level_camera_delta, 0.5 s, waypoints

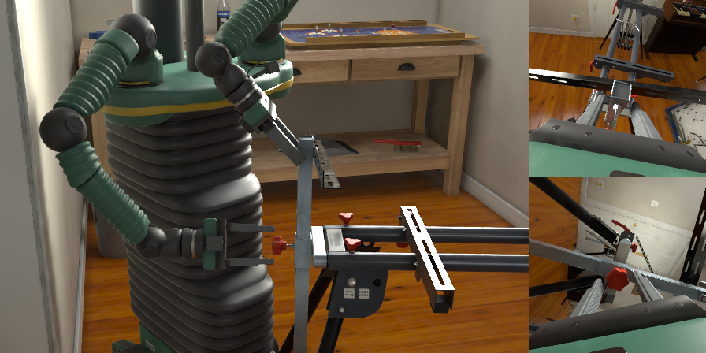R 13 668 1357, 100 0 -2, 1 -87 49, 60. L 71 453 1355, 66 75 -1, -3 0 -100, 52. Camera 1488, 0 35 94, 100 -1 0

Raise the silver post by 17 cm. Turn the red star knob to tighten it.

R533499500499500500496 L533538500499498500494
